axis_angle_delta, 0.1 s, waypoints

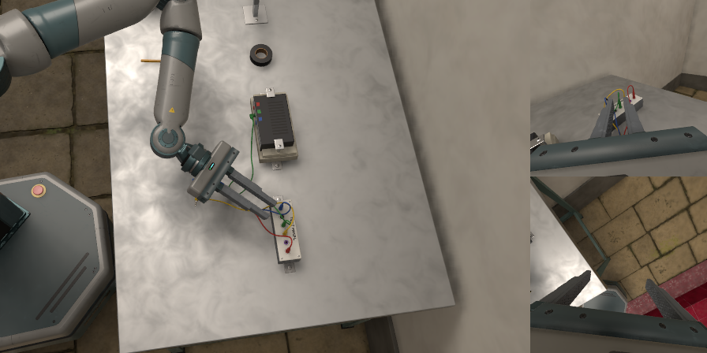R 693 -76 213, 0 0 -100, 0 -100 0, 128. L 646 375 85, 96 4 -27, 4 -100 0, 22. Camera 748 30 1179, -12 35 -93, 85 53 8

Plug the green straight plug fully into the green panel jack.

right position: 0.0 0.0 0.0; rotation: 0.59 -0.80 -0.11 0.1
left position: -2.9 -0.2 5.2; rotation: -0.71 -0.68 0.15 0.5
